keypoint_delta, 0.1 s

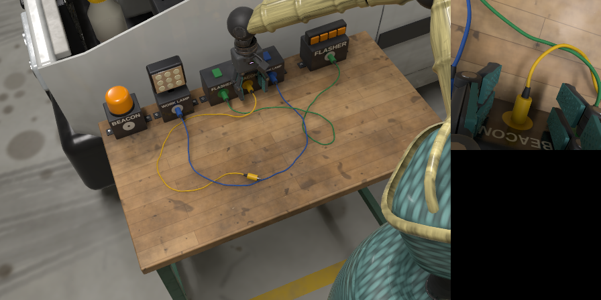R -17 1087 977, 4 99 -9, -93 1 -36, 64. Base. Camera 1148, -7 82 57, 100 9 0

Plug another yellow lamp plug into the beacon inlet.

R502483494 B500500500
